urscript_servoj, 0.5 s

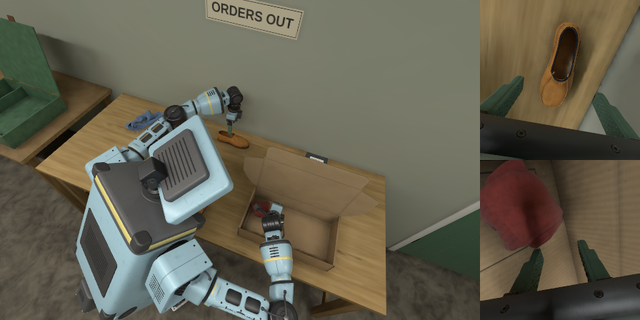R joints 96 62 -69 121 56 -55 -57, 568 -226 44, 61 34 -72, 63 35 69, 50. L joints 133 20 -95 37 97 -97 141, 696 273 138, -1 0 -100, 83 55 -1, 100. Torso joints 319. Base. Camera 76 -455 1071, 42 44 -79, 77 -63 6
servoj([1.6838, 1.0865, -1.2096, 2.1033, 0.9766, -0.9576, -0.9931]) # right
rq_move(139) # right
servoj([2.3203, 0.3410, -1.6534, 0.6430, 1.6911, -1.6963, 2.4600]) # left
rq_move(24) # left
set_torso([0.319])
set_base([0.000, 0.000, 0.0000])

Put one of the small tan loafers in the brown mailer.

servoj([1.7179, 1.0952, -1.1990, 2.1109, 1.0350, -1.0070, -1.0147]) # right
rq_move(92) # right
servoj([2.3207, 0.3422, -1.6533, 0.6453, 1.6912, -1.6963, 2.4610]) # left
